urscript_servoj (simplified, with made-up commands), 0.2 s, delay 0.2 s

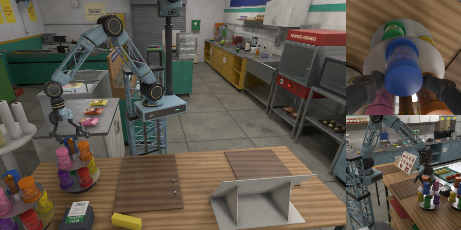R joints 81 25 8 107 8 48 -170, 264 -589 281, 16 4 -99, -1 100 4, 52, tips 0 -38 176, 30 99 175, 0 37 178, -30 94 176. Torso joints 650. Base. Camera 1375 -521 899, -79 42 -45, 47 88 0
servoj([1.4213, 0.4431, 0.1382, 1.8709, 0.1415, 0.8314, -2.9705])
rq_move(169)
set_thumb([0.000, -0.038, 0.176])
set_index([0.030, 0.099, 0.175])
set_middle([0.000, 0.037, 0.178])
set_ring([-0.030, 0.094, 0.176])
set_torso([0.650])
set_base([0.000, 0.000, 0.0000])

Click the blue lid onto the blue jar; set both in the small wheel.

servoj([1.4883, 0.3530, 0.2141, 1.8665, 0.1133, 0.9259, -2.9345])
rq_move(154)
set_thumb([0.000, -0.045, 0.176])
set_index([0.030, 0.107, 0.170])
set_middle([0.000, 0.042, 0.178])
set_ring([-0.030, 0.104, 0.171])
